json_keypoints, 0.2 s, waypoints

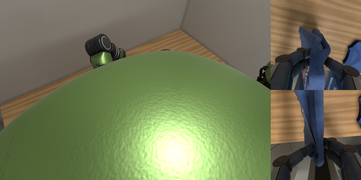R 348 -7 1167, 3 3 -100, -4 -100 -3, 5, tips 0 -10 142, 12 12 145, -12 12 144. L 547 -2 1167, 3 -3 -100, 6 -100 3, 4, tips 0 12 143, 12 -9 144, -12 -8 144. Base. Camera 87 229 1769, 46 -34 -82, -56 -83 3
{"right": {"points": [344.3, -11.0, 1287.2, 348.8, 5.6, 1167.8, 347.9, -19.6, 1166.9], "thumb": [0.0, -10.3, 142.0], "index": [11.5, 12.3, 144.5], "middle": [-11.5, 11.9, 144.0]}, "left": {"points": [542.8, 2.1, 1287.2, 547.4, -13.5, 1167.7, 545.9, 10.1, 1166.9], "thumb": [0.0, 12.1, 142.8], "index": [11.5, -9.2, 143.6], "middle": [-11.5, -8.2, 143.9]}, "base": [0.0, 0.0, 0.000]}

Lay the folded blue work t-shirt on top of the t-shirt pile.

{"right": {"points": [343.8, -10.1, 1287.7, 348.4, 3.9, 1168.2, 347.7, -16.0, 1167.5], "thumb": [0.0, 11.2, 129.6], "index": [11.5, -5.6, 136.3], "middle": [-11.5, -5.6, 136.2]}, "left": {"points": [542.6, 3.2, 1287.4, 547.1, -10.7, 1167.9, 545.8, 9.2, 1167.2], "thumb": [0.0, -11.0, 129.8], "index": [11.5, 8.4, 135.4], "middle": [-11.5, 9.3, 136.0]}, "base": [-9.0, -53.9, -0.003]}
